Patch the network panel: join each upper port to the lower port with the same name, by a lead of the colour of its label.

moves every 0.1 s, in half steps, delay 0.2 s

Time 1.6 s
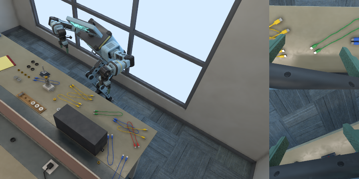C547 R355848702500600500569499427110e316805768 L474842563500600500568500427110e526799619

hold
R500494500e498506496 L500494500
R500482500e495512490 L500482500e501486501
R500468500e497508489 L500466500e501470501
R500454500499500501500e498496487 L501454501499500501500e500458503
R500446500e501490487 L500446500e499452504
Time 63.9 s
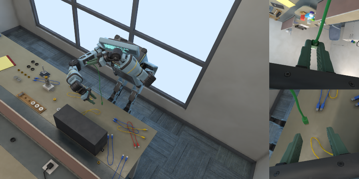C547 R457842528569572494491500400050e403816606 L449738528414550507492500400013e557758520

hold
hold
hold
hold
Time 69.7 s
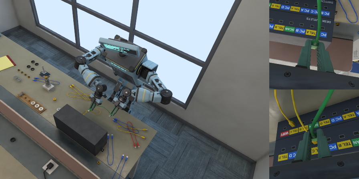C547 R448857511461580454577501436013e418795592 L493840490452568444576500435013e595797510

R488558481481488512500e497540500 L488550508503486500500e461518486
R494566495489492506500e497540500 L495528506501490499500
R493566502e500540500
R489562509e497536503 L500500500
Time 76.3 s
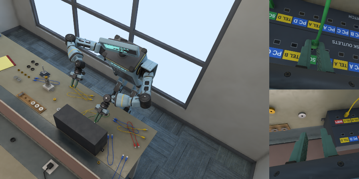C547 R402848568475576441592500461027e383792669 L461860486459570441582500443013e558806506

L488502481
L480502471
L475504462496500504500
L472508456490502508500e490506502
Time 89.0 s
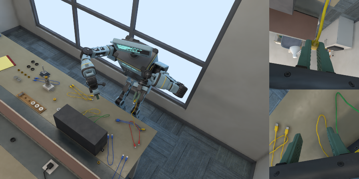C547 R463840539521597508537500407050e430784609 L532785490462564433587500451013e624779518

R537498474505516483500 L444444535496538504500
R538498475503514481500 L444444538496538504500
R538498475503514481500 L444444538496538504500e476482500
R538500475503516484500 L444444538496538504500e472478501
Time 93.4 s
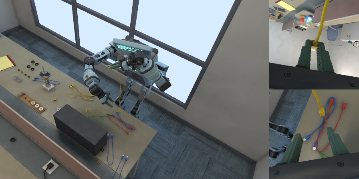C547 R496842522569572495492500400050e436801600 L487738523414550507492500400013e588766518

hold
hold
hold
hold
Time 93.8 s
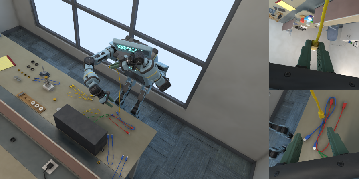C547 R496842522569572495492500400050e436801600 L487738523414550507492500400013e588766518

hold
hold
hold
hold
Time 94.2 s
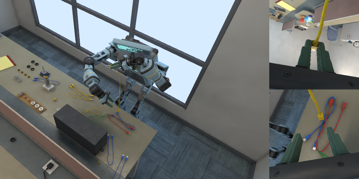C547 R496842522569572495492500400050e436801600 L487738523414550507492500400013e588766518

hold
hold
hold
hold
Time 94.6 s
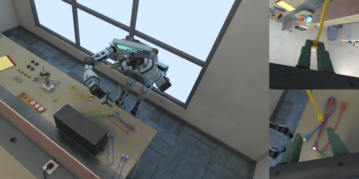C547 R496842522569572495492500400050e436801600 L487738523414550507492500400013e588766518

hold
hold
hold
hold
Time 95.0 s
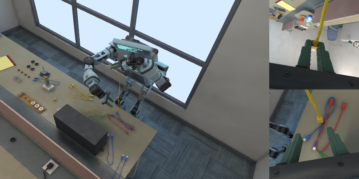C547 R496842522569572495492500400050e436801600 L487738523414550507492500400013e588766518

hold
hold
hold
hold
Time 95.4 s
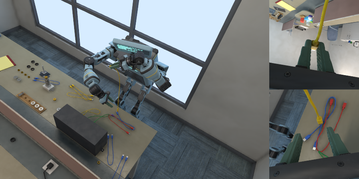C547 R496842522569572495492500400050e436801600 L487738523414550507492500400013e588766518

hold
hold
hold
hold
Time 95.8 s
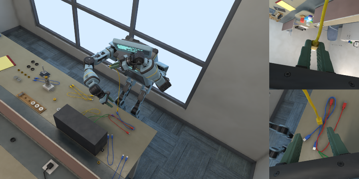C547 R496842522569572495492500400050e436801600 L487738523414550507492500400013e588766518

hold
hold
R519520491497500500500
R540542480494498500500e526520477
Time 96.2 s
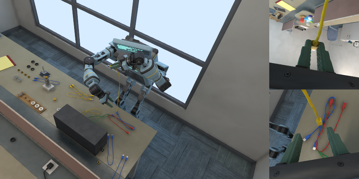C547 R496842522569572495492500400050e436801600 L487738523414550507492500400013e588766518

R549550479493496499500e529522477
R546546485493498499500
R528528493
hold
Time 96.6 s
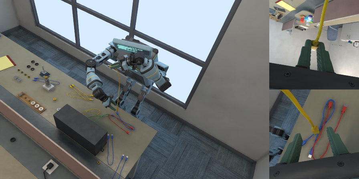C547 R505852518570571492494495400050e441806595 L487738523414550507492500400013e588766518

hold
R499500501500500500460
R500500500500500500460
R499500499500500500460
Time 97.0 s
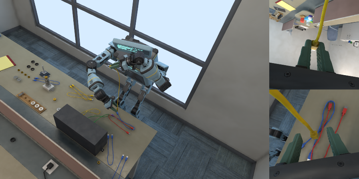C547 R506853518570571492494495400050e442806595 L487738523414550507492500400013e588766518

R500500500500500500464
hold
hold
R497498500499500501500 L501504499
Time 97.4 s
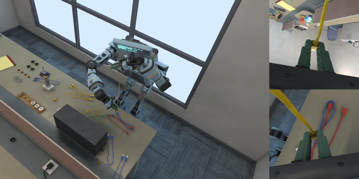C547 R506853518570571492494495400013e442806595 L487738523414550507492500400013e588766518

R492482500499494510500 L511518488499494499500
R485464502502488518500 L520536475498488496500
R482448505503486524500 L531550463501484493500
R478440507500484527500 L537562456501482493500
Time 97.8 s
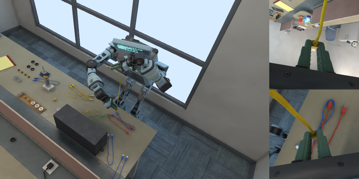C547 R504849518565576495498495400013e443802594 L489742520414551502497499400013e591768516

R469430507500482530500 L541570451501480493500
R468424506499482531500e532428494 L544574448501480490500e556532491
R462424506496482531500e531430498 L546574450501480490500e554528494
R458428508496480531500e527440503 L546574450501480490500e554532497
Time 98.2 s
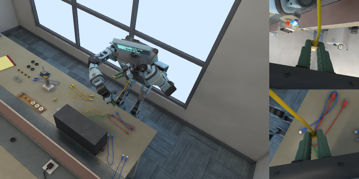C547 R498834520547588502512495401013e449788593 L498757510418556490512500401013e603776514

R448434510496480531500e522446506 L544576448502480491500e551532500
R440440510494482530500e513448512 L544576448502480491500
R427452512493482529500 L541578451502480491500
R420464514492480530500 L537580456502480491500
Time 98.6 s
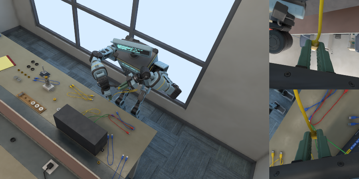C547 R487820522524597503528496404013e453775594 L508774498424562479527500404013e614783514

R414482514492480530500 L526584459502480491500
R412496514490482529500 L515590465502478491500
R414514514489482527500 L499594477504478493500
R419528513486480528500e457490539 L484594488504480493500e490518491
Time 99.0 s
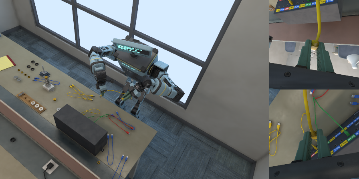C547 R469815525502600498542497409013e447770601 L514793489432566469542500409013e620790514

R428544511486480528500e458494538 L469590499504480493500e471512490
R438556509484480526500e458504535 L458584508504480493500e457512485
R449566505484480526500e462510530 L451582515504480493500e443514483
R458574502483480525500e469514523 L449580518504480493500e436516485
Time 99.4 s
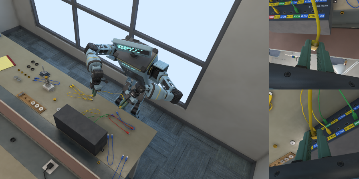C547 R452824527482597485556498417013e438769609 L508813488441571461556500417013e615794511

R466574499481480524500 L447576520505480494500e430514488
R472576499481480524500 L447576520505480494500
R471574493480480522500 L446576518505480494500
R470576486478480521500 L447578520507480493500
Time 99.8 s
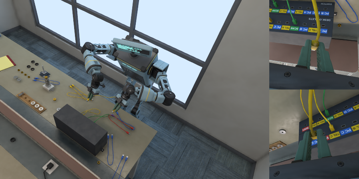C547 R444840527467589468568499427013e432772613 L496830492452575455568500427013e599797509

R463560469480480519500 L451572518505480494500
R461550457480480519500 L456564516506480497500e434522505
R464548451480482517500 L464554513506484497500e442516507
R469552453482486514500e488566489 L472540510504486496500
